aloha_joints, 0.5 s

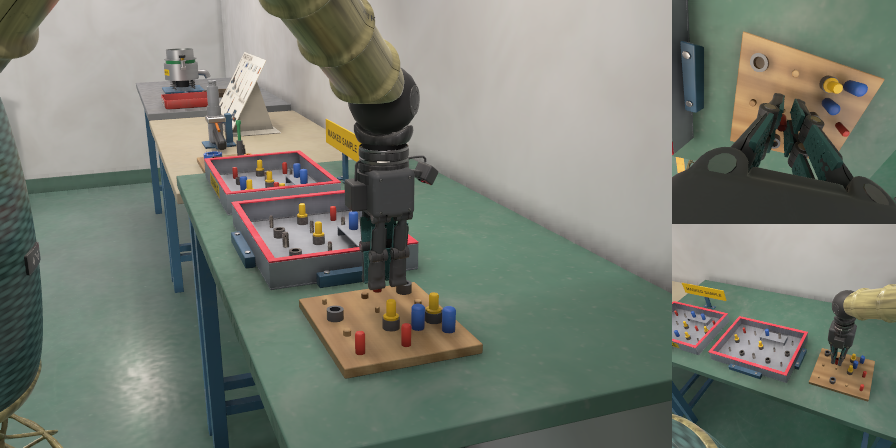R joints 137 25 41 112 -54 -57 49, 668 -86 71, 0 1 -100, 15 -99 -1, 12. Torso joints 483. Camera 480 -945 428, 14 94 -31, 99 -15 -2
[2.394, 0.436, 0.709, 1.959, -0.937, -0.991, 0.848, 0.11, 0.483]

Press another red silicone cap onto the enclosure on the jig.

[2.364, 0.299, 0.807, 1.836, -0.850, -1.042, 0.882, 0.09, 0.482]
